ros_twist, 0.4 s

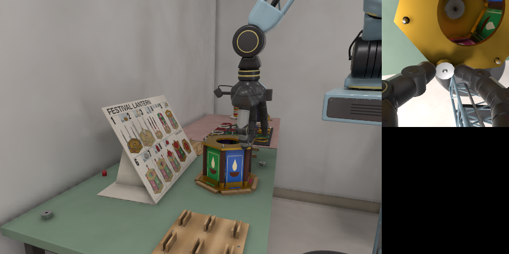R 354 337 163, 1 -10 -100, 11 -99 10, 23, tips 0 -24 176, 30 103 173, 0 22 178, -30 98 176. Camera 88 1027 357, 55 -81 -21, -82 -57 0

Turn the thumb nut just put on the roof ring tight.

twist: {linear: {x: 0.000, y: 0.001, z: -0.001}, angular: {x: 0.00, y: 0.01, z: 1.62}}
gripper: {position: 0.031}
thumb: {thumb_x: 0.000, thumb_y: -0.013, thumb_z: 0.001}
index: {index_x: 0.000, index_y: 0.001, index_z: -0.003}
middle: {middle_x: 0.000, middle_y: 0.014, middle_z: 0.001}
ring: {ring_x: 0.000, ring_y: 0.006, ring_z: -0.004}
